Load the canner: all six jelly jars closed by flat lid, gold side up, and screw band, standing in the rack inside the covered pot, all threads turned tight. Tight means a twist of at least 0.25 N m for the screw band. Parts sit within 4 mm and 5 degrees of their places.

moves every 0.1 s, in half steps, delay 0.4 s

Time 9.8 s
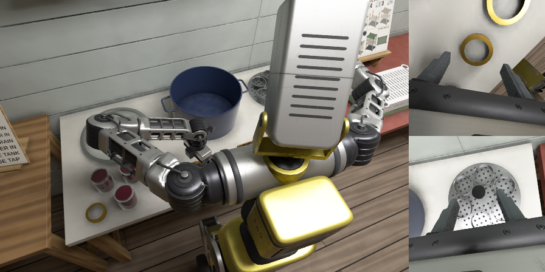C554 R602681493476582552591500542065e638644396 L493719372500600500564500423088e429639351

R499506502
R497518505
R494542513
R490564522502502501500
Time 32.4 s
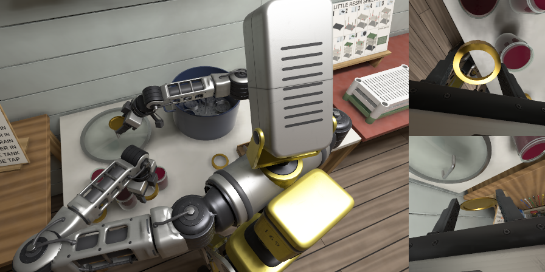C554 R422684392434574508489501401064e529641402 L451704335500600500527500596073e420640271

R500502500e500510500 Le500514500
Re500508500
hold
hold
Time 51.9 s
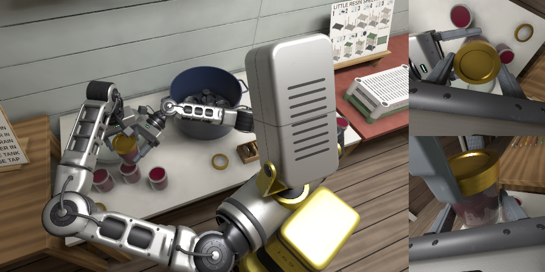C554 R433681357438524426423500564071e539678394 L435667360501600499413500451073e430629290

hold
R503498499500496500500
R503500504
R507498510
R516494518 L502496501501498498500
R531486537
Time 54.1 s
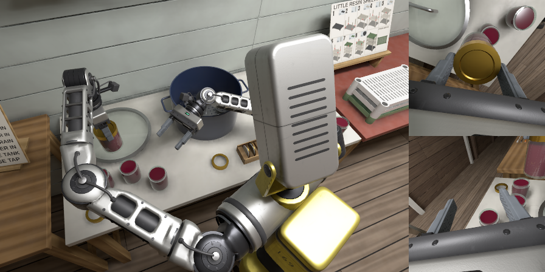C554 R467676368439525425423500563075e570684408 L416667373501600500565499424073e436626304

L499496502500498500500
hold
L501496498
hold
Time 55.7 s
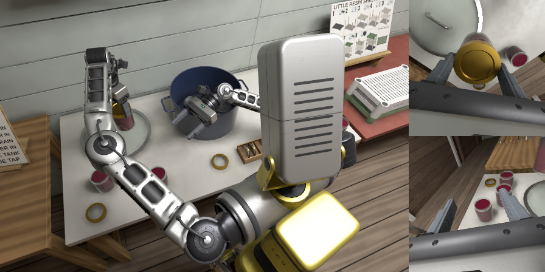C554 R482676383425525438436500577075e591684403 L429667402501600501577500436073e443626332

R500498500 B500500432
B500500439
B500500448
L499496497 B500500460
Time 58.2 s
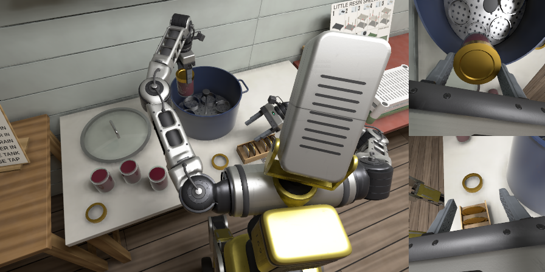C554 R552706397427563474466499594075e650679369 L480667442501600500544500410073e464627373

R503502499501500498500
hold
hold
R498504499 L498504499
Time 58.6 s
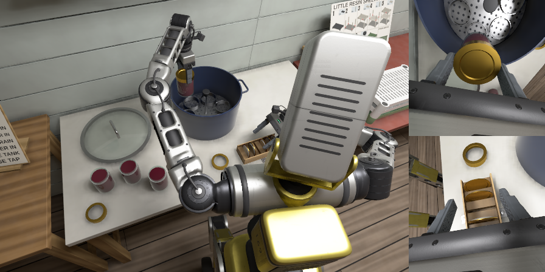C554 R558713395433570475464500593075e653678366 L480667442501600500544500410073e464627373

R493510497 L496518498500502500500
R484524492 L496550498501504498500
R476536491 L499582497501504498500
R472542489 L499604497
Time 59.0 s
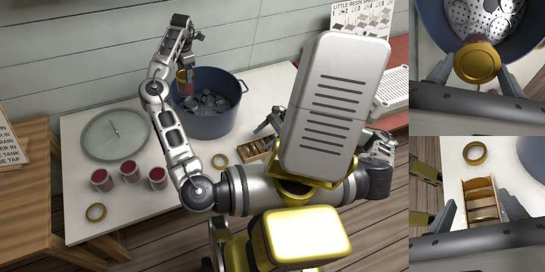C554 R558714395434571475464500593075e653678366 L480668442501600500544500410073e464627373

R474540490 L500610500
R482530492 L500606500
R491516496500500500486 L501596498
L501570498
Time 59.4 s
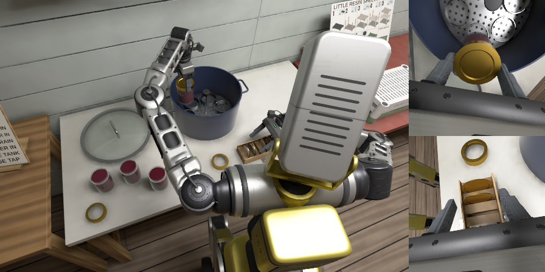C554 R554721393434571475464500593075e650682367 L479685442502600501542500409073e459635372

L500548500
L500534500
L498528499
R499502502502500501496 L500516500
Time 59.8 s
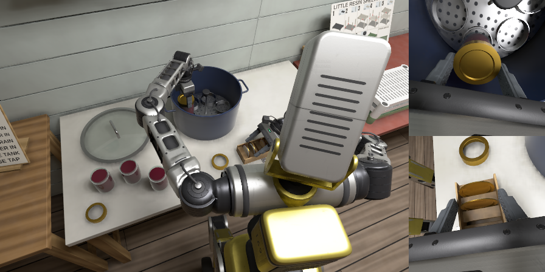C554 R551725392434571474464500593064e648684367 L479704442502600501542500409073e458643372

L500506500
L500502500
hold
hold
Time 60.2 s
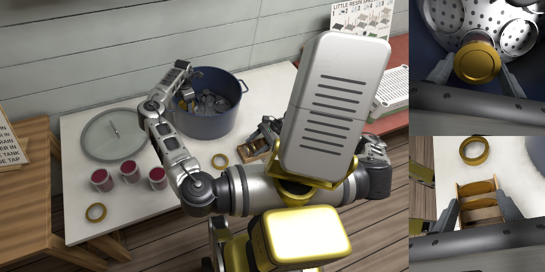C554 R551725392434571474464500593064e648684367 L479712442502600501542500409073e459647373

R500492500 L500504500500500500511
R500474500 L500502500
R502438501
R508412502502500496500 L500496500
R530416507504500486500 L500482500
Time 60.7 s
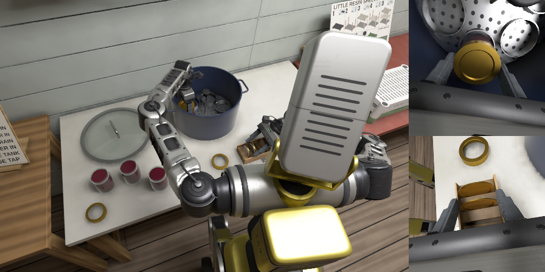C554 R551724392434570474464500593064e648684367 L479712442502600501542500409074e459648373

R559436516509500476500 L503464499
R596468527517498464500 L515432496500504491500
R625494534523498451500 L534406489499508479500
R640504536524498445500 L569394479499516460500
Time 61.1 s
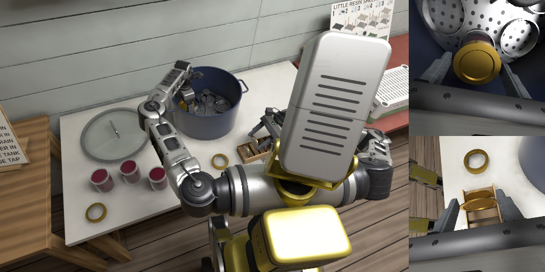C554 R554709393437574476465500593064e650677370 L479711442502600501542500409084e459647373

R643506538524498443500 L599398471500522443512
R644506541525498441500 L617420466504526431500
R646504542525498441500 L623448463506528426500
R646500542523498440500 L623472463510526423500e477552483
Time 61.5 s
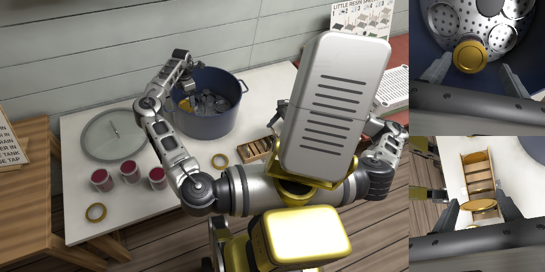C554 R579705400465593489463497593064e658665368 L488693440518598500536493407084e456641371

R646498542523498440500 L623482464512522422500e485570484
R644498541523498442500 L620486465516518424500e494586484
R643496538523500442500 L613486467517514426500
R635494537522500444500 L588488473514510441500
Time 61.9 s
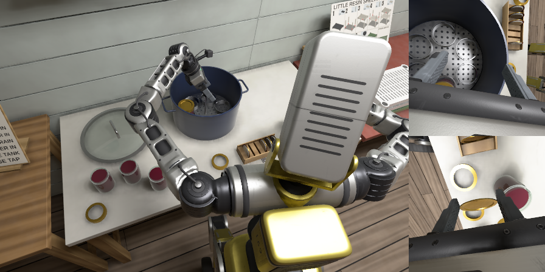C554 R606705407502600505461496592064e663660364 L510680433560580496513485402096e452645369

R619494533518498451500 L561494482511506457500
R580496522512498466500 L533496491507502477500
R543498511507498481500 L511500496502500492500
R517500506
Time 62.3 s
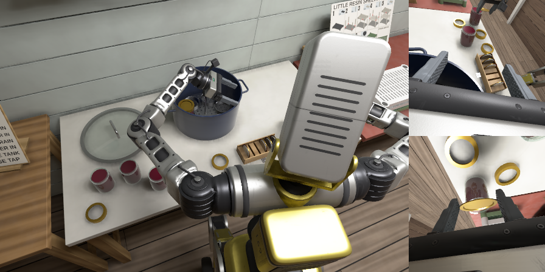C554 R638704416543588521460498591064e668656358 L535677425592538493494495400096e451661366

L500502500
R500502500501500498500
hold
hold
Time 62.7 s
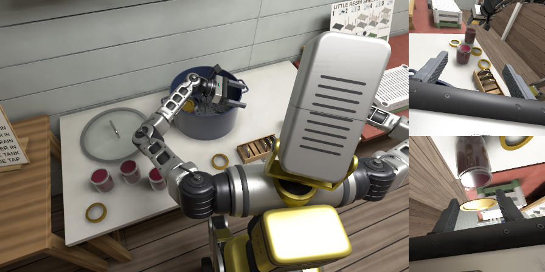C554 R653703420560575528458500591064e670655354 L541676423597525493493500400096e453669365

R499504502499500502500
R503510504498500504500
R505524504498500504500
R503536504498500504500
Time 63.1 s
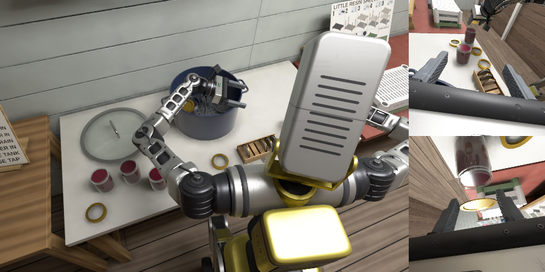C554 R653703420561574528458500591064e670655354 L541676424597525493493500400096e453669365

R501542503
R500540500
R500530500
R500516500
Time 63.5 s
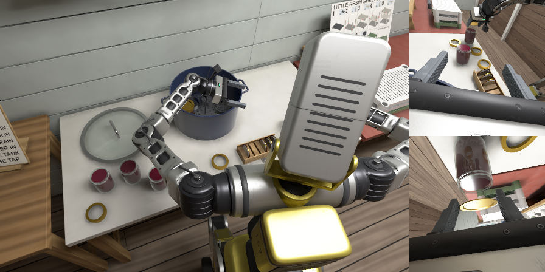C554 R653707421560576527459500591064e670656354 L541676424597525493493500400096e453669365

hold
hold
hold
R500498500500500500514
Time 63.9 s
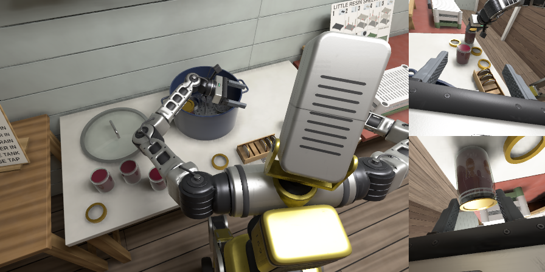C554 R653714421559576527458500591064e670658355 L541676423597525493493500400096e453669365

hold
hold
R500496500
R499488502
R498476504501502503500e501484503
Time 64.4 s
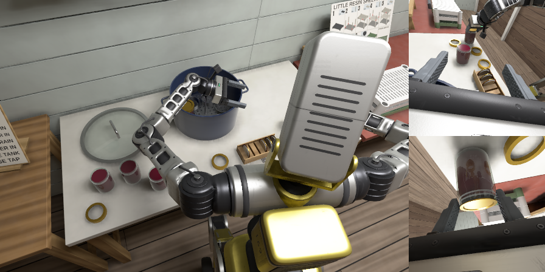C554 R653714421559576527458500591078e670658355 L541676424597525493493500400096e453669365

R493460514502510514500
R488450530504522530510
R478468552502544552500
R469492572502560567500
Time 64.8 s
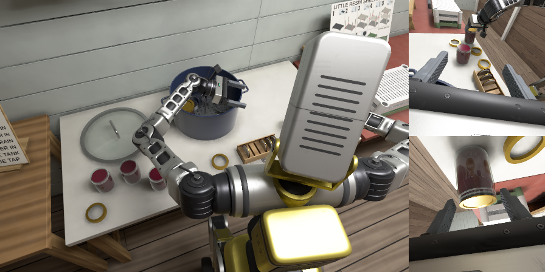C554 R653713421559576527459500591078e670657355 L541676424597525493493500400096e453669365

R464512576496566569500
R467522571491564562500
R475544554490550546500
R483564536493534530500
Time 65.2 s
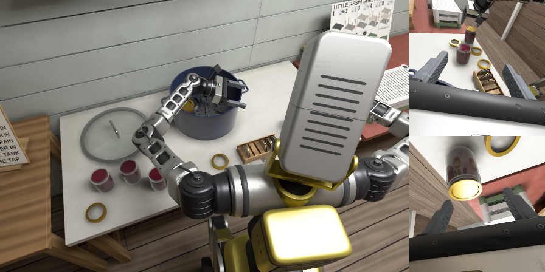C554 R650705430540590517484489598088e666655362 L541676423597525493493500400096e453669364

R492560516496518514500
R497540505
R500520500
R503506499
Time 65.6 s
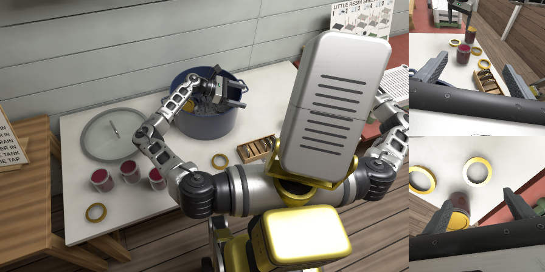C554 R643712443503600501529498596088e655660373 L541676424597525493493500400096e453669364

hold
hold
R500506500
R500516500
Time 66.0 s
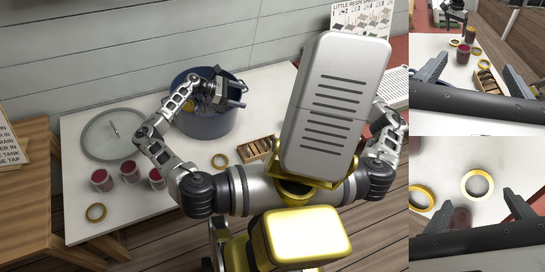C554 R642719445500600500534500594088e654662373 L541676424597525493493500400096e453669364

R502536501
R502556501
R500564500
R498562499
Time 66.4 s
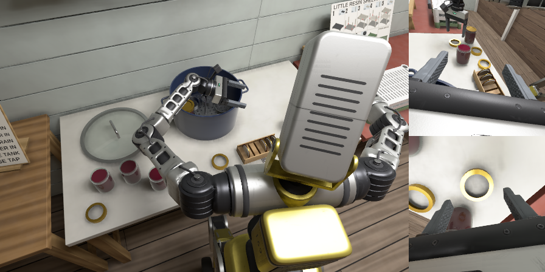C554 R643721445500600500534500594088e654662373 L541676424597525493493500400096e453669365

R500542500
R500522500
R500508500
hold
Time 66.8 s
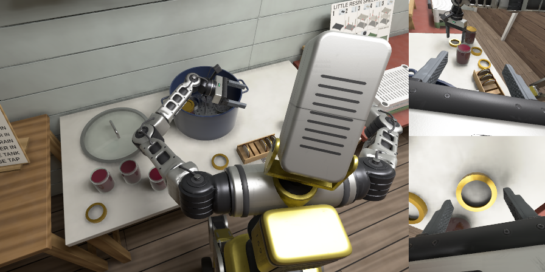C554 R643733445500600500534500594088e651667374 L541676424597525493493500400096e453669365

hold
R500500500500500500480
hold
hold
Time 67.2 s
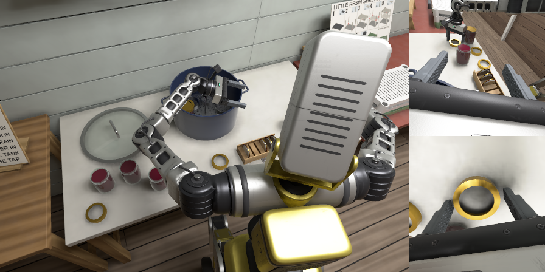C554 R643737445500600500534500594088e650668374 L541676424597525493493500400096e453669365

R500500500500500500492
hold
hold
R500492500
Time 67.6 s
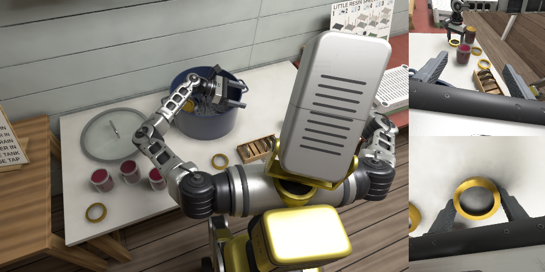C554 R643737445500600500534500594073e650668374 L541676424597525493493500400096e453669365

R500478500
R500446500
R500416500
R502396496499494502500
R505392494499482502500
R512412484500458500500
R515438472498434499500
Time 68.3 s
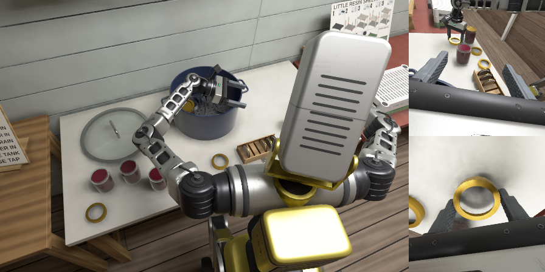C554 R643728445500600500534500594073e653664373 L541676424597525493493500400096e453669365

R521468464498414499500
R525488461500402500500
R527500457500398500500
R525500456500398500500
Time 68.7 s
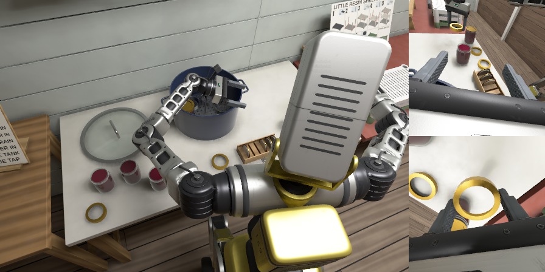C554 R645708442500600500512500599073e659657370 L541676424597525493493500400096e453669365

R525502456500396500500
R524502458500398500500
R522500462498408499500
R520500467498420499500
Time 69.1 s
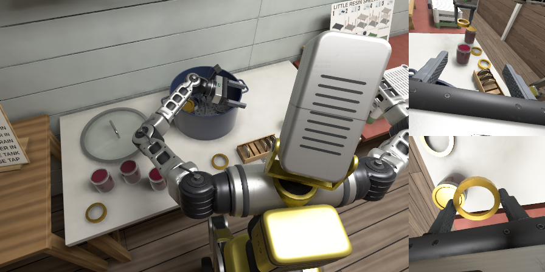C554 R650705433500600500442500582073e666655361 L541676424597525493492500400096e453669365

R512500479500446500500
R507500490500472500500
hold
R500500500500498500500
